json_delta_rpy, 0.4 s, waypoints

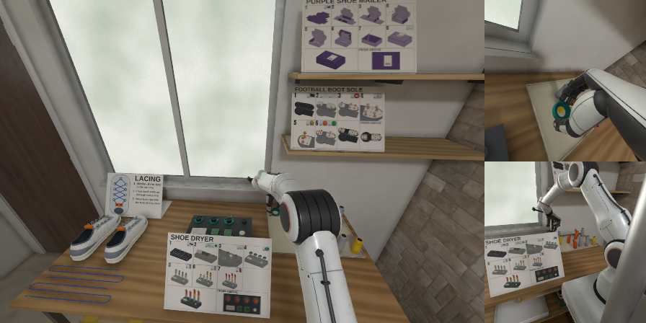R 794 36 164, 1 0 -100, 67 -74 1, 48, tips 21 28 177, 34 96 178, 9 98 178, -14 60 80, -31 60 72. Base. Camera 34 164 853, 88 7 -46, 8 -100 0

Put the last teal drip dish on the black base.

{"arm": {"position": {"x": -9.2, "y": 154.7, "z": -32.8}, "rotation": {"roll": 0.4, "pitch": 0.6, "yaw": 3.6}, "grip": 0.24, "thumb": {"thumb_x": 0.9, "thumb_y": 14.9, "thumb_z": -2.2}, "index": {"index_x": -1.1, "index_y": -7.4, "index_z": -1.7}, "middle": {"middle_x": -0.1, "middle_y": -7.6, "middle_z": -2.5}, "ring": {"ring_x": -0.3, "ring_y": 0.4, "ring_z": -0.4}, "little": {"little_x": 0.6, "little_y": -0.1, "little_z": -0.1}}, "base": {"forward": 0.0, "left": -0.1, "turn_left": 0.0}}
